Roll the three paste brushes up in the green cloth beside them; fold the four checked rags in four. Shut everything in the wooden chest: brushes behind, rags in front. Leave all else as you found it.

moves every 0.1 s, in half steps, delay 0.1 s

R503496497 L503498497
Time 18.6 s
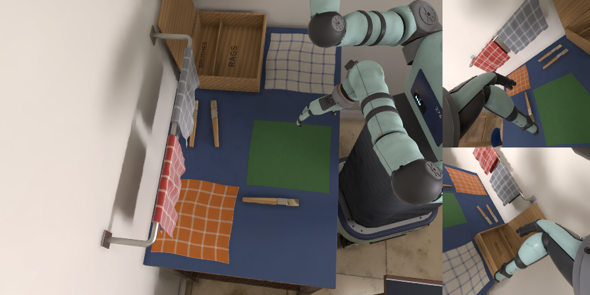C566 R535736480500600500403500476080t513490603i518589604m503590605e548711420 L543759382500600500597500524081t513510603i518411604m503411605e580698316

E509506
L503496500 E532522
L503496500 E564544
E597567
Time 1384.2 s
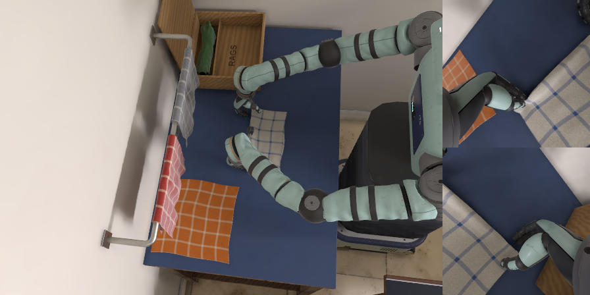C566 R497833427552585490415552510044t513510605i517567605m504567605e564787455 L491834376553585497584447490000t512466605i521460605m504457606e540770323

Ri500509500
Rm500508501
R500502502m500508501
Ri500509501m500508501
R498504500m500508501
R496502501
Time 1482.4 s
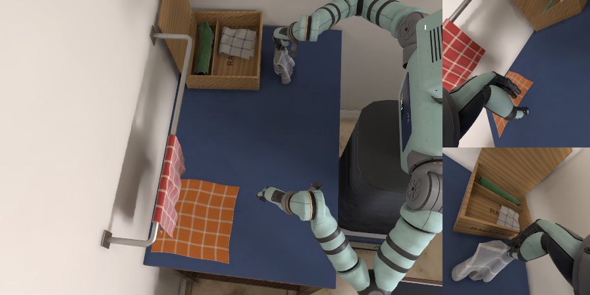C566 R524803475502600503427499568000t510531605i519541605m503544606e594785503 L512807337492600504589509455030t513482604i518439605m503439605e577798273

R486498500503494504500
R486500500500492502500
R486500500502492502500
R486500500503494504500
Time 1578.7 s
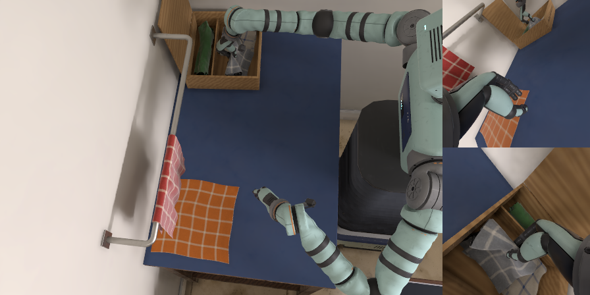C566 R480817478531595500406531512001t510528605i514541605m503541606e561779477 L507809338490599510567514428020t513477604i517445605m504444605e576789267

R494502501501500504500
R498500500
hold
hold
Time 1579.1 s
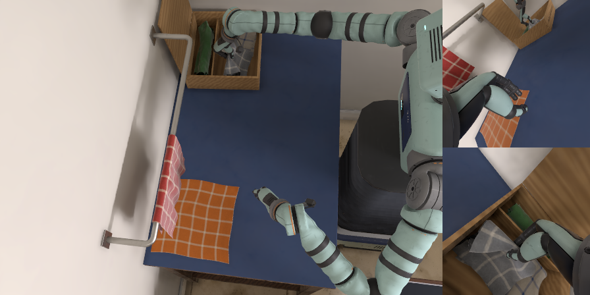C566 R478818478529596500405529512001t510528605i514541605m503542606e560778477 L507809338490599510567514428020t513477604i517445605m504444605e576789267

hold
R502498500
R502502502500500502500
R500506502501500504500
R499510504501500506500
R499514504501500506500
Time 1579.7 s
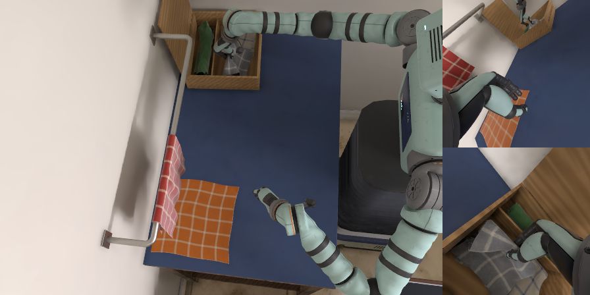C566 R477819478527596500405527512001t510528605i514541605m503542606e561779477 L507809338490599510567514428020t513477604i517445605m504444605e576789267

R499514504501500508500
R499514504501500508500
R499514504501500506500
R498514502501500506500
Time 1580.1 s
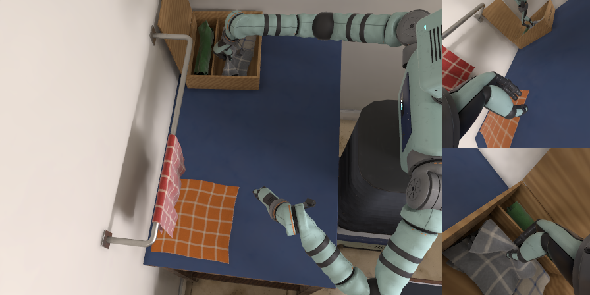C566 R476823479522597501403522512001t510528605i514541605m503542606e562782478 L507809338490599510567514428020t513477604i517445605m504444605e576789267

R498512500501500508500
R500510500501500508500
R500510502501500506500
R500510502501500506500
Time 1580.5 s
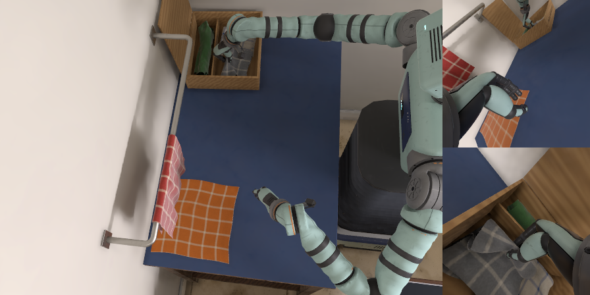C566 R475827480518598502402517512001t510528605i514541605m503542606e564784478 L507809338490599510567514428020t513477604i517445605m504444605e576789267

R500508500
R502506500501500504500
R502502500
hold
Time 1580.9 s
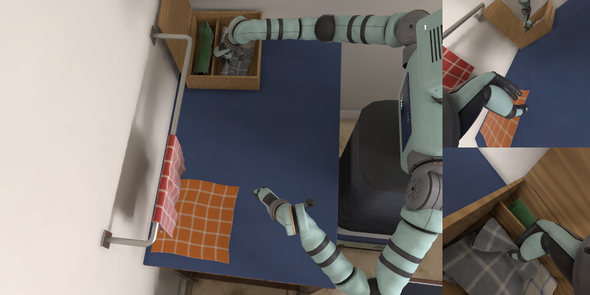C566 R474829480515599502402514512001t510528605i514541605m503542606e565785478 L507809338490599510567514427020t513477604i517445605m504444605e576789267

R502498500
hold
hold
R502496500500500502500
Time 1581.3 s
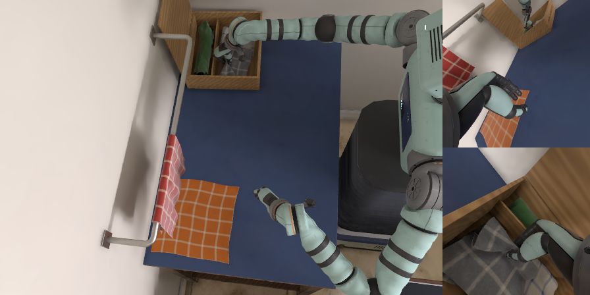C566 R474829480514599502402514512001t510528605i514541605m503542606e565785478 L507809338490599510567514428020t513477604i517445605m504444605e576789267

R502496500501500504500
R502496500501500506500
R502496500499500510500
R502498500499500510500
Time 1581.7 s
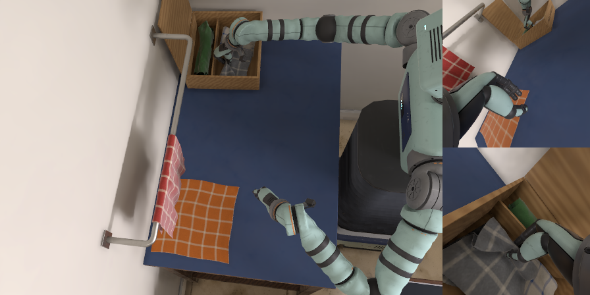C566 R474829480511599503401510512001t510528605i514541605m503542606e567787479 L507809338490599510567514427020t513477604i517445605m504444605e576789267

R500498502501500510500
R500496502501500508500
R502498500501500504500
hold
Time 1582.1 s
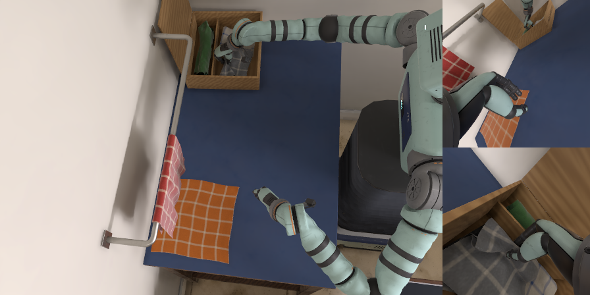C566 R473829480504600503401504512001t510528605i514541605m503542606e569788480 L507809338490599510567514428020t513477604i517445605m504444605e576789267

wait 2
Rt504518494i502490496m501496497
R502496500500500502500t503510497i503498499m501503499
Rt503500499i502509501m501510500
R502494500500500502500t502496499i501512500m500511500
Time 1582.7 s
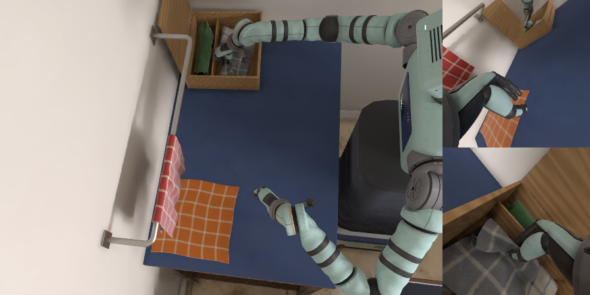C566 R473830480504600503401503512002t512529605i517544605m504546605e569788480 L507809338490599510567514427020t513477604i517445605m504444605e576789267

R502492500t501494500i501513500m500510500
R502492502500500502500i501508500m500505500
R502492502t500498500i500503500
R500492500500500502500i500499500
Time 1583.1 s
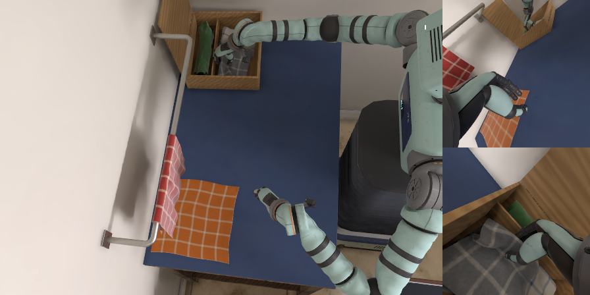C566 R473829480502600503401502512017t513524605i518555605m504554605e569788481 L507809338490599510567514427020t513477604i517445605m504444605e576789267

R498490500i500499500
R498488500500500502500
R498488500
R498490500
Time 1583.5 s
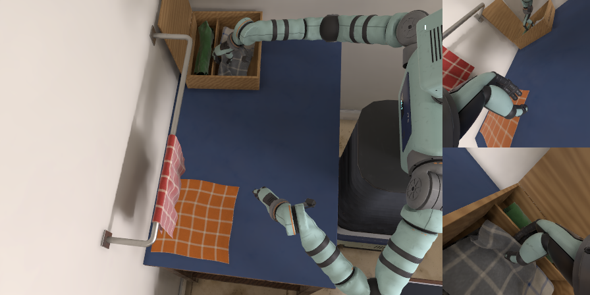C566 R472827480501600504401501512017t513524604i518554605m504554605e569788481 L507809338490599510567514428020t513477604i517445605m504444605e576789267

R498490500
R498488500
R496488501
R496488501500500502500
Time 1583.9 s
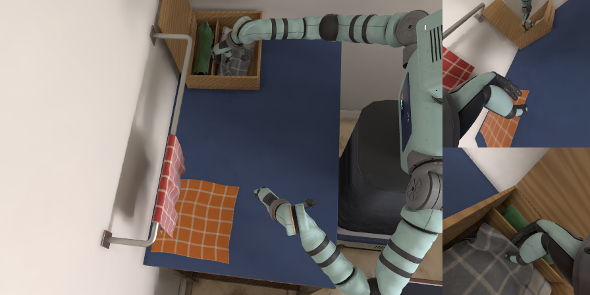C566 R471825480501600504401501512017t513524604i518554605m504554605e568787480 L507809338490599510567514428020t513477604i517445605m504444605e576789267

R496488501m500502501
R496488501m500501500
R496488501
R496488501m500499500
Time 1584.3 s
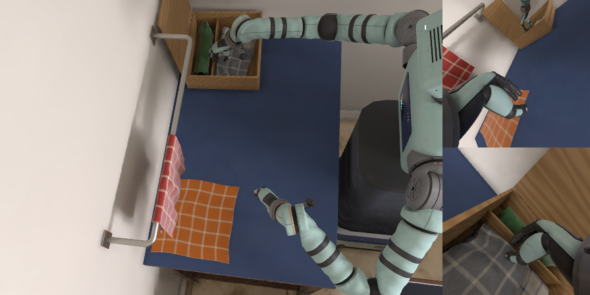C566 R470823480500600504401500512017t513524604i518554605m504555605e567786480 L507809338490599510567514428020t513477604i517445605m504444605e576789267

R496486501
R496484501
R496484503
R498484502
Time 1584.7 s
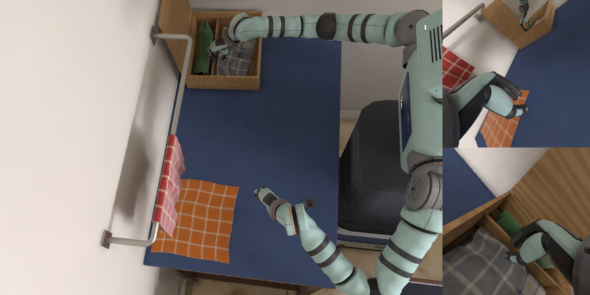C566 R468821480500600504401500512017t513524604i518554605m504554606e565784479 L507809338490599510567514428020t513477604i517445605m504444605e576789267

R500480500
R502478500
R504476499
R504474497
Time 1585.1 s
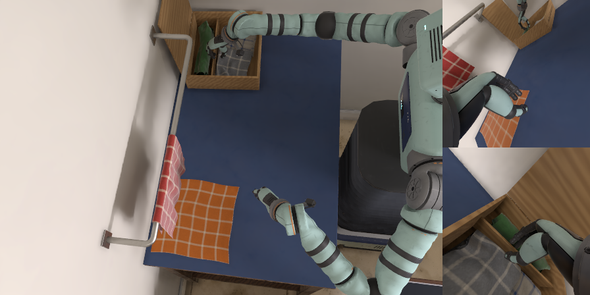C566 R468817481500600504401500512017t513524604i518554605m504554606e565783480 L507809338490599510567514427020t513477604i517445605m504444605e576789267

R508472497
R511470494
R515468494
R517466492
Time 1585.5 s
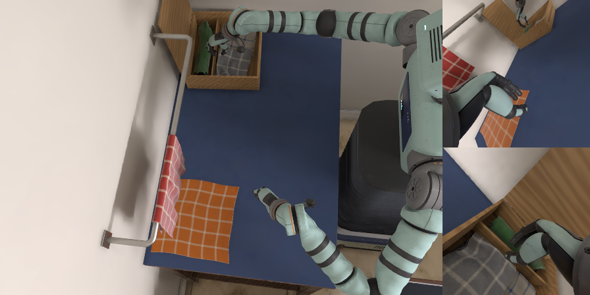C566 R470811479500600504401500512017t513524604i518554605m504554606e565782481 L507809338490599510567514428020t513477604i517445605m504444605e576789267

R519468491
R517470492
R513476492
R509484495
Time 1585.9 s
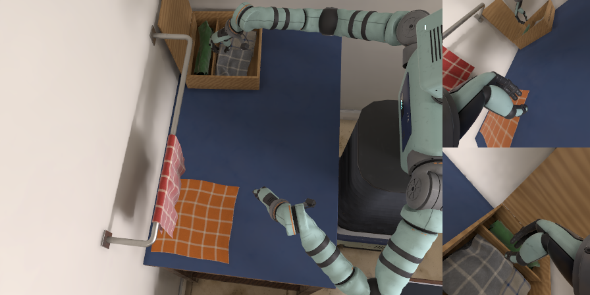C566 R473805478500600504401499512017t513524604i518554605m504554606e567782483 L507809338490599510567514427020t513477604i517445605m504444605e576789267

hold
R504496501
hold
hold
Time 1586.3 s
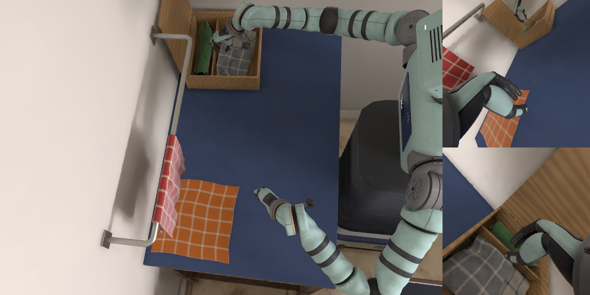C566 R474804477500600504401500512017t513524604i518554605m504554606e567782483 L507809338490599510567514428020t513477604i517445605m504444605e576789267

R502496500 B500501500
B500510500
B500524500
B500537500
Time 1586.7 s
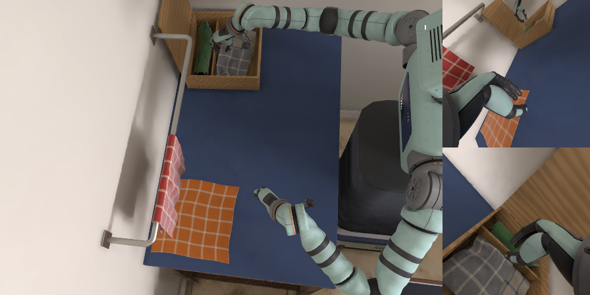C566 R473805476500600503401500512017t513524604i518554605m504554606e566782478 L507808336490599509567513427020t513477604i517445605m504444605e576789262

B500544501
B500542501
B500531500
B500515500
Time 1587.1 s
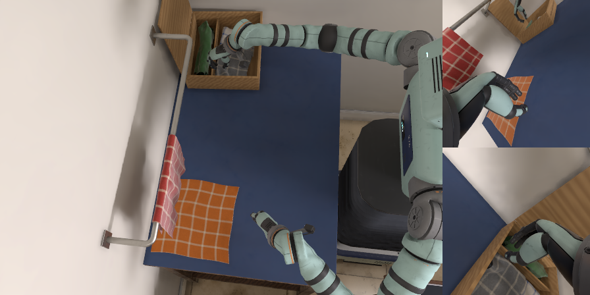C566 R471803454500600505401500512017t513524604i518554605m504554606e564782461 L504809315491599511568514428020t513477604i517445605m504444605e574789245

hold
hold
hold
hold
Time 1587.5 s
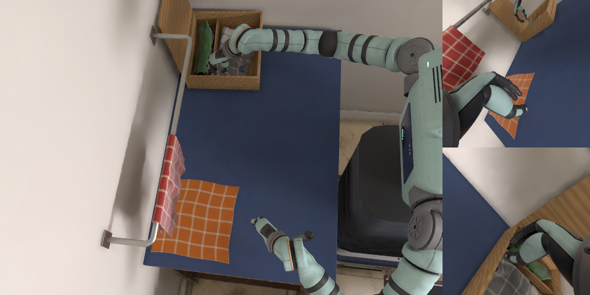C566 R471805456500600503401500512017t513524604i518554605m504554606e564782461 L504808316490599509567514427020t513477604i517445605m504444605e574789244

hold
hold
hold
hold
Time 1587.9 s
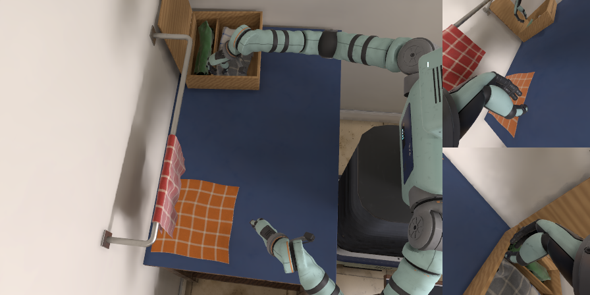C566 R470804454500600504401500512017t513524604i518554605m504554606e564782460 L504809314491599510568514428020t513477604i517445605m504444605e574789244

R505492493501500504500t500495500i500505500m500505500 L498490502502498504500t500506500i500494500m500494500
R509484477501500510500t500490500i500510500m500511500 L494482497505494507500t500509500i500491500m500491500
R515474460500500518500 L489472495509490511500
R519466447499498524500 L483464494512488517500
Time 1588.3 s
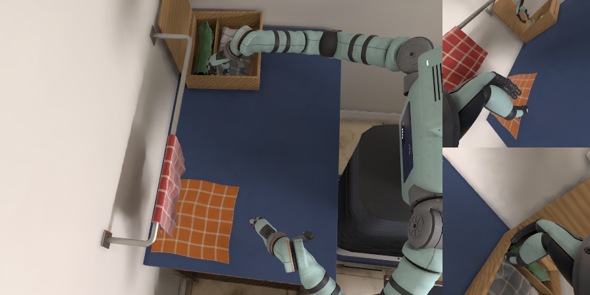C566 R471802451495600504401494512030t513518604i518561606m504561606e566785461 L502807314486598512569518430032t513483604i517438605m503438605e575790244

R520462439500498528500 L479458495514486518500
R522462435500500530500 L477454495515484520500
R522462433500498532500 L475452495517484522500
R522462433502498532500 L475454495517484522500
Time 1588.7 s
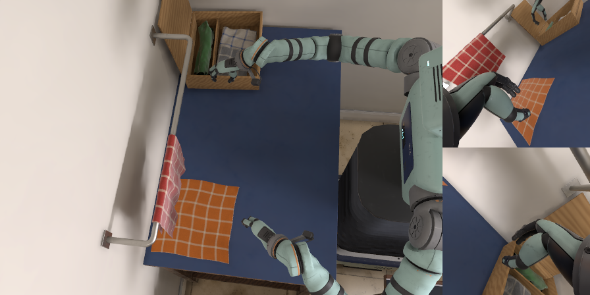C566 R475794437473596504405472511037t513515604i518564605m504565606e571792460 L497797313471593521572536441038t513486604i517436605m504436605e577793246

R522462433502500530500 L477454495515484522500e503532526
R519462431500498530500 L477454497515484520500
R520462433500498532500 L475454497517482520500
R522462435502498532500 L475454497517482522500
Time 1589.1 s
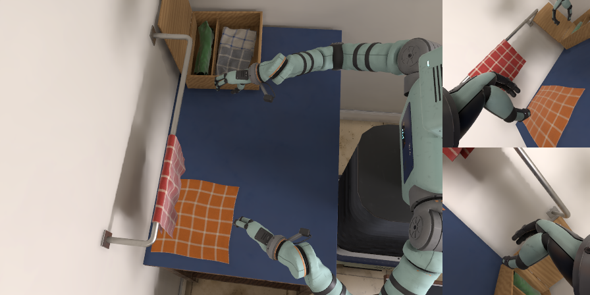C566 R479786422450587505414450510037t513514604i518564605m504565606e573798455 L490787312454585527572553455038t513486604i517436605m504435605e577800251

R520462433502498532500 L477456497515484522500
R515462431502500530500 L475456497513484523500
R505462433502500530500e487508465 L474456499513484524500
R495462432502498530500e480500468 L472456500511486525500
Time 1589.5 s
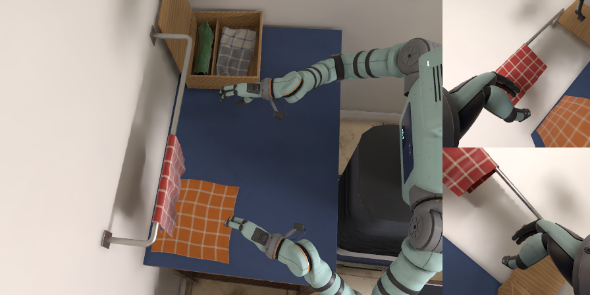C566 R482777407431572506428431509037t513514604i518564605m504565606e572802447 L484777312437572529566569471038t513486604i517436605m504435605e575806259

R487462431502498528500e475496461 L470458502509488525500
R481460432504500528500e470490457 L468460504508488527500
R479460434504500528500e468486458 L468460502506486528500
R479460434504500528500e468484458 L468458502508486527500
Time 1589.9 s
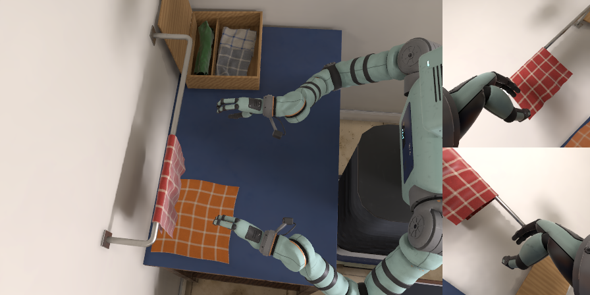C566 R477768392417556507445417507037t513514604i518564605m504565606e565800437 L476768312422556527553583482038t513486604i517436605m504435605e571810270

R479458432504498528500 L468458504508488527500
R479458432504498528500 L468458504506488529500
R479460434504500528500 L468460504508488527500
R479460434502500528500e470470453 L468460504508488527500
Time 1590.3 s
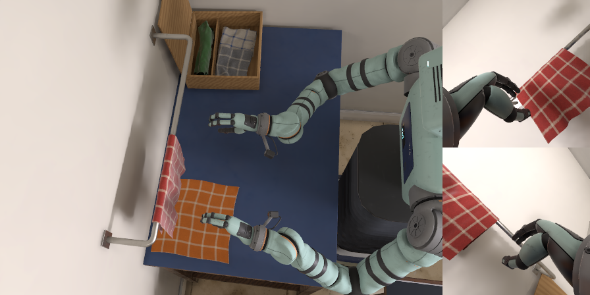C566 R472759376408537509463407504037t513514604i518564605m504565606e559796426 L468759312410537522536593491038t513486604i517436605m504435605e567812281

R476464443501498524500 L468464504505490526500
R474470453503498520500 L467468506505492520500
R472476467502500516500 L467474506504494516500
R469482480501500510500 L469480506502496512500
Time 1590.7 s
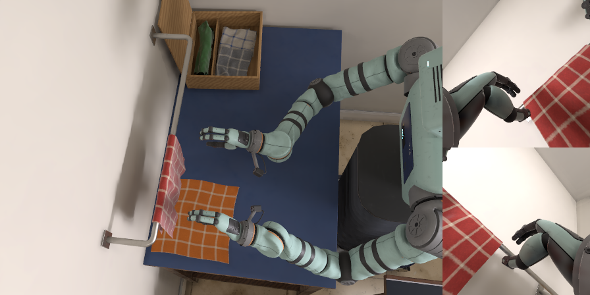C566 R466752364403521509480402503037t513514604i518564605m504565606e553789417 L459752312404521516521598497038t513486604i517436605m504435605e561810290

R468484486501498508500 L472484506501498508500
R473486491501498506500 L474486505501500506500
R481490494501500504500 L480488505501500504500
R488492498 L491490505501500504500
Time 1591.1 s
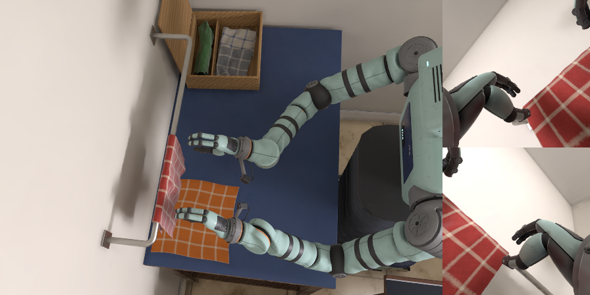C566 R458749361402515509485401502037t513514604i518564605m504565606e550783413 L452749313402515516515599498038t513486604i517436605m504435605e556807292

R496494501500500502500 L498494502
hold
hold
hold
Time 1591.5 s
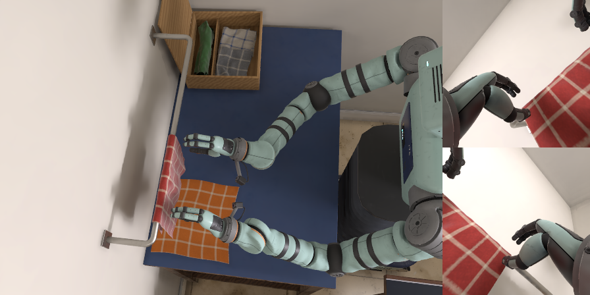C566 R457749360401514509486401502037t513514604i518564605m504565606e550782413 L451748313402514516514599498038t513486604i517436605m504435605e556807293

hold
hold
R502496504
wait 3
R500496502 L499496504
R496496502 L494496503
R491496505 L490496503
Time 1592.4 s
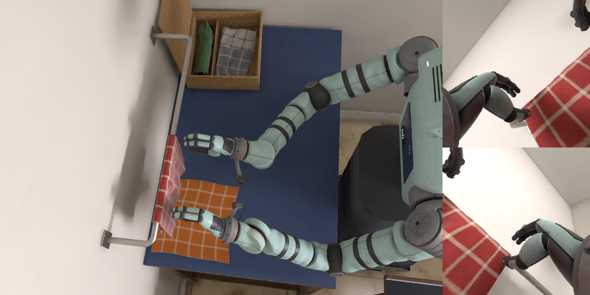C566 R456748360401514509486401502037t513514604i518564605m504565606e550782413 L451748313402514516514599498038t513486604i517436605m504435605e555806293

R487496506 L484496504
R483498506 L480496505
R481496507 L480498505
R480496505 L480496503
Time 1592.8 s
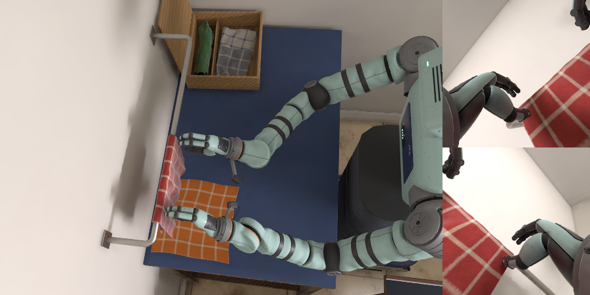C566 R452749361401514509486401502037t513514604i518564605m504565606e548779411 L446748314402514516514599498038t513486604i517436605m504435605e552804294

R480496505 L480496503
R480496505 L480496505
R481498507 L480496505
R483496506 L482496504
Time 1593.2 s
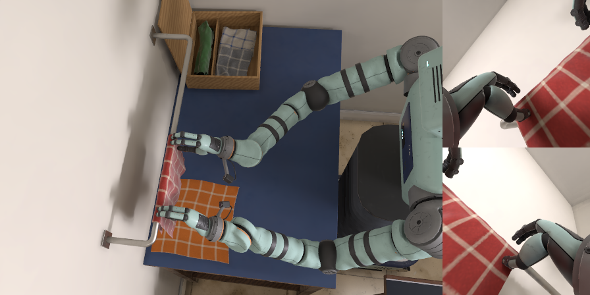C566 R446749362401514509486401502037t513514604i518564605m504565606e547775409 L440748314402514516514599498038t513486604i517436605m504435605e549801294

R485496506 L484498504
R490496503 L488496504
R494496503 L494494503
L498496502
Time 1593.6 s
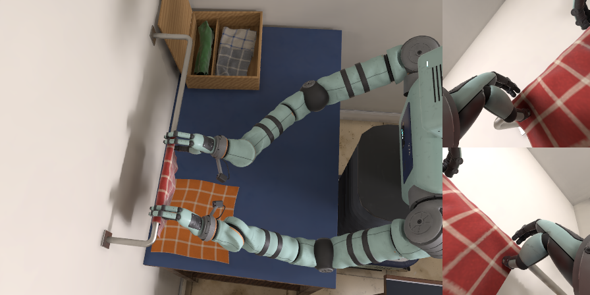C566 R443749362401514509486401502037t513514604i518564605m504565606e546772407 L437749314402514516514599498038t513486604i517436605m504435605e547799295

hold
hold
hold
hold
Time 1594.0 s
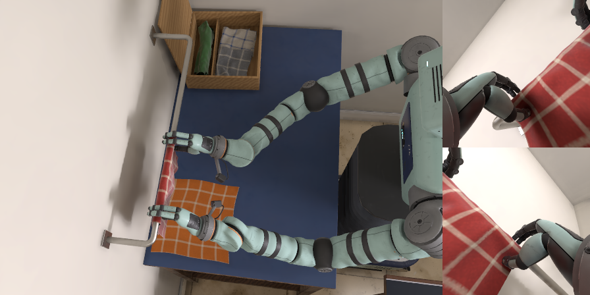C566 R443749362401514509486401502037t513514604i518564605m504565606e546772407 L437749314402514516514599498038t513486604i517436605m504435605e547799295

L504496501
hold
hold
Rt500502500i500498500m500498500 Lt500498500i500501500m500501500
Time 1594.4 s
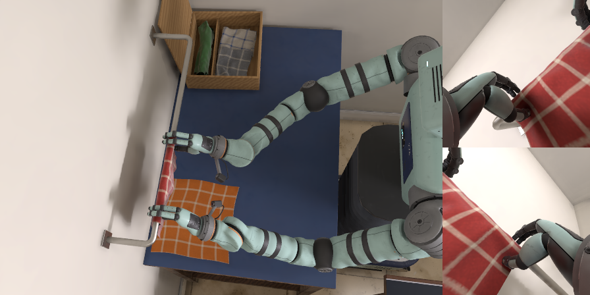C566 R443749362401514509486401502037t513514604i518564605m504565606e546772407 L437749314402514516514599498038t513486604i517436605m504435605e547799295

Rt500505500i500495500m500494500 Lt500495500i500505500m500504500
Rt500505500i500495500
Rt500504500i500495500m500494500 Lt500496500i500505500m500504500
Rt500504500i500494500m500494500 Lt500497500i500505500m500504500
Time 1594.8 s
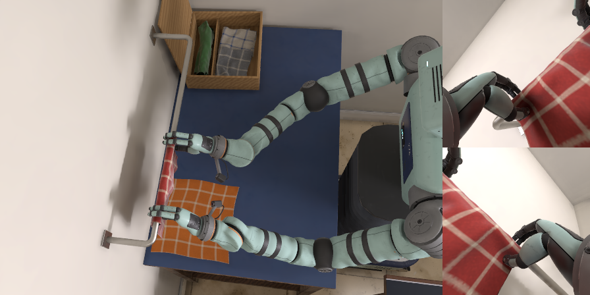C566 R443749362401514509486401502028t513519604i518560605m504560606e546772407 L437749314402514516514599498030t513482604i517440605m504439605e547799295

Ri500494500m500494500 Lt500497500i500505500m500504500
Rt500504500i500494500m500494500 Lt500497500i500505500m500504500
Rt500504500i500494500m500494500 Lt500497500i500505500m500504500
Rt500504500i500494500m500494500 Lt500496500i500505500m500504500
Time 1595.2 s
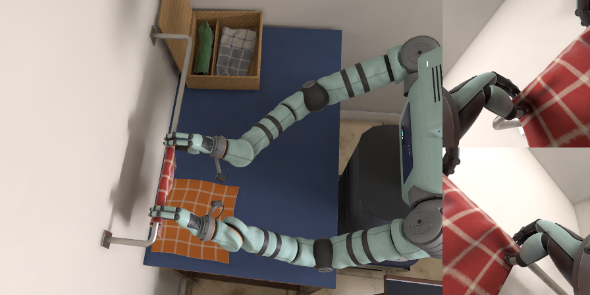C566 R443749362401514509486401502018t513522604i518553606m504553606e546772407 L437749314402514516514599498022t513479604i517446605m504444605e547799295

Rt500504500i500494500m500494500 Li500505500m500504500
Rt500505500i500493500m500494500 Lt500496500i500505500m500504500
Rt500506500i500492499m500493499 Lt500495500i500505500m500504500
Rt500503500i500491498m500492499 Li500505500m500504500
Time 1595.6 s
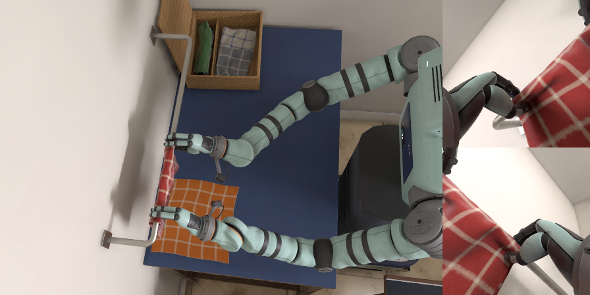C566 R443748362401514509486401502012t513523605i518549607m504548607e546772407 L437749314402514516514599498015t513477605i517452605m504448605e547799295

Rt500503499i499495498m500494498 Lt500494500i500506500m500505500
Rt500510497i499491497 Lt500498499i500507499m500505500
Rt501515496i498489496m500494496 Li500509498m500505500
Rt501517496i498487496m501493496 Li500505499m500506500
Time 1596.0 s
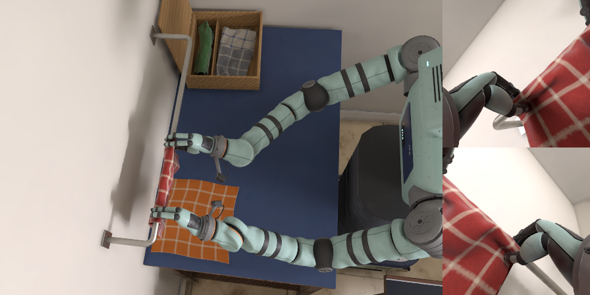C566 R443748362401514509486401502011t513523605i519547607m503546607e546772407 L437748314402514516514599498013t513478605i518453607m504453606e547798295

Lm500506499
Lm500507499
Lt500495499i499507498m500503498
Lt500490498i499509497m500504497
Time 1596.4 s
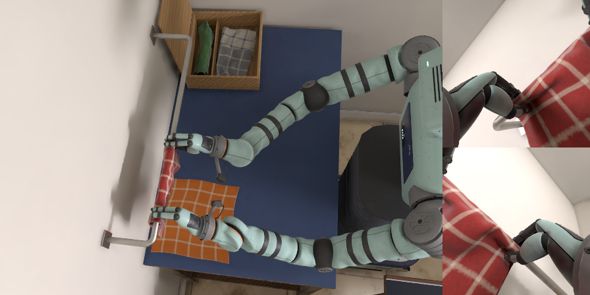C566 R443748362401514509486401502010t513523605i517547607m504546607e546772407 L437748314402514516514599498012t513479605i518454607m503456607e547798295

Lt501486497i499512496m501505497
Lt501485496i499513495m501506497
hold
hold
hold
L504498501
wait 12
R506500503 L506500501
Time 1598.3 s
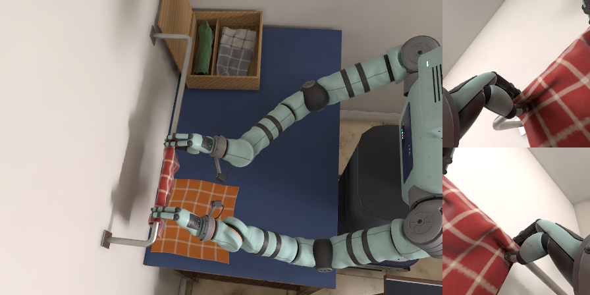C566 R443748362401514509486401502010t512523605i517547607m504546607e546772407 L437748314402514516514599499010t513478605i519455606m504456606e547798295

R508500503 L508500501
R510500503 L510502501
R512502502 L512502500
R514502502 L514502500
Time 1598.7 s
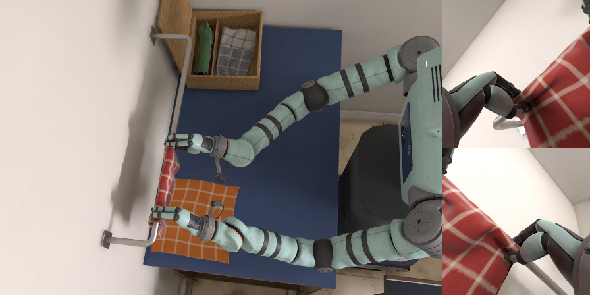C566 R443748362401514509486401502010t513524605i517548607m504547607e546773408 L437749314402514516514599499010t513477605i519454607m504455607e547799295

R516500502 L516502500
R518500502 L518500502
R520500501 L520498501
R520498499m500490495 L522498499
